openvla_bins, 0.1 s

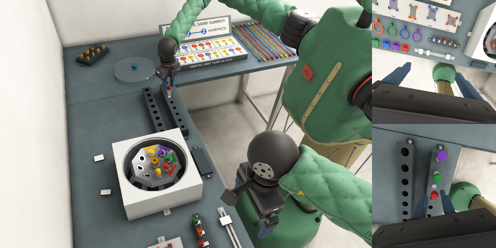R -83 -184 1322, -2 69 72, 75 -47 46, 31. L 150 198 638, -2 69 73, -31 -69 65, 110. Base. Camera 947, 2 -69 -73

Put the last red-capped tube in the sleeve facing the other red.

128 128 128 128 128 128 36 128 128 128 128 128 128 255 128 128 128
